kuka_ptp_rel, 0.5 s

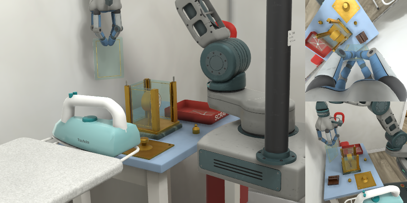R joints 13 -22 26 56 1 98 -3, 645 29 319, 0 0 -100, 98 20 0, 5, tips 0 -10 157, 12 0 157, 0 13 157, -15 0 156. Torso joints 554. Base. Camera -612 1124 560, 67 -69 -26, -72 -69 -4

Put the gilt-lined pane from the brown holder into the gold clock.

PTP_REL {A1 13.84, A2 -11.00, A3 -17.56, A4 18.88, A5 -1.32, A6 -0.85, A7 -38.32}
GRIP(0.0)
